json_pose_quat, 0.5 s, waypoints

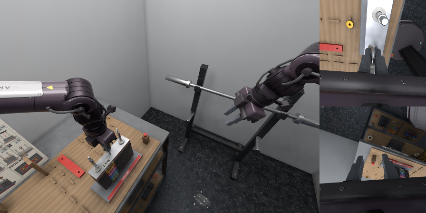R 469 -297 357, 21 32 -92, -97 19 -15, 37. L 438 187 250, 0 1 -100, -55 -84 0, 8. Base. Camera 138 -7 760, 71 -5 -70, -7 -100 0
{"right": {"position": [0.469, -0.297, 0.357], "rotation": [0.187, -0.635, 0.747, 0.055], "gripper": 0.037}, "left": {"position": [0.438, 0.187, 0.250], "rotation": [0.003, -0.958, 0.286, 0.001], "gripper": 0.008}, "base": [0.000, 0.000, 0.000]}

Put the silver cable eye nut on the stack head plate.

{"right": {"position": [0.468, -0.297, 0.357], "rotation": [0.187, -0.635, 0.747, 0.056]}, "left": {"position": [0.432, 0.185, 0.238], "rotation": [-0.001, -0.958, 0.286, 0.001], "gripper": 0.000}}
